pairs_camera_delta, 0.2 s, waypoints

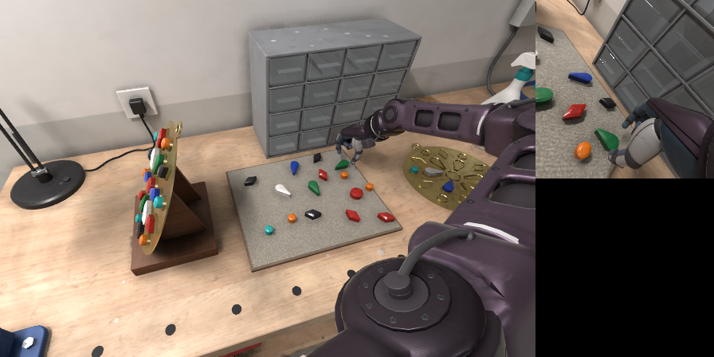R 215 -63 724, 0 69 72, -55 -60 58, 23, tips 12 15 105, 13 65 106, 5 37 62, -8 33 55, -18 33 50. Base. Head -43 46. Camera 1407, 0 -69 -72

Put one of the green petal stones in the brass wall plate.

position x=+0 y=+0 z=+0 rotation rx=+0.0 ry=-0.5 rz=-0.1 grip=+1 thumb thumb_x=+0 thumb_y=+0 thumb_z=+0 index index_x=+0 index_y=+0 index_z=+0 middle middle_x=+0 middle_y=+0 middle_z=+0 ring ring_x=+0 ring_y=+0 ring_z=+0 little little_x=+0 little_y=+0 little_z=+0 | base forward=+0 left=+0 turn_left=+0.0 | head pan=+0.1 tilt=+0.0
